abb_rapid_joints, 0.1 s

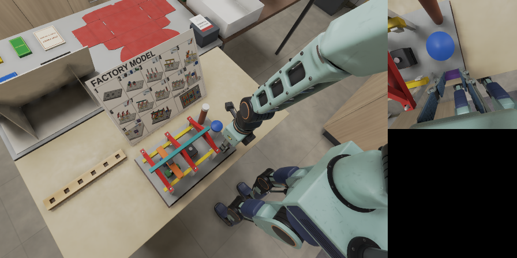R joints -32 38 -13 136 49 12 -27, 329 110 74, -2 1 -100, 1 -100 -1, 38. Torso joints 455. Base. Camera 283 408 741, 24 -32 -92, -63 -77 10
MoveAbsJ [-32.1,38.1,-13.2,135.6,48.6,11.8,-26.9], vmax, fine, tool0;
g_MoveTo 38.5;
Set_torso [455.4];
Set_base [0.0,0.0,0.0];

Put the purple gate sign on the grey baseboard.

MoveAbsJ [-31.3,38.2,-12.4,135.9,48.9,11.0,-27.4], vmax, fine, tool0;
g_MoveTo 29.4;
Set_base [0.0,0.1,0.0];
